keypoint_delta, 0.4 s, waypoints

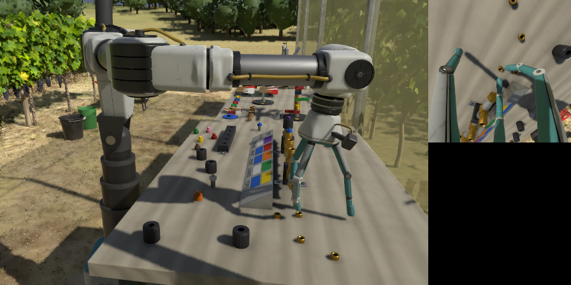R 190 351 650, -13 99 2, -98 -13 16, 83, tips 0 -101 200, 19 11 200, -19 11 200. Base. Camera 387, 0 31 95, 100 0 0

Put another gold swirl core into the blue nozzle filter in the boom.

R500500500493499501507501499t500512505i500500500m500500499
